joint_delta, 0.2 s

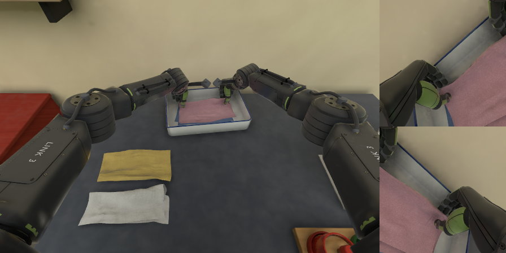R joints 77 18 -92 41 76 -40 16, 714 -161 35, 2 -1 -100, 97 23 2, 19, tips 15 29 125, 21 64 125, 4 64 126, -13 64 121, -28 66 109. L joints 78 2 -97 41 57 -50 55, 691 28 34, 1 0 -100, -100 0 -1, 19, tips 15 -30 125, 21 -64 125, 4 -64 125, -13 -64 122, -28 -67 110. Torso joints 408. Base. Head 0 50. Camera 101 -1 572, 64 0 -77, 0 -100 0

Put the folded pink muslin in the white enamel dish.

R500498501496503499496500t500500500i500500500m500500500r500499500l500501500 L500499501496503500495501t500500500i500500500m500500501r500499500l500500500 B500500500
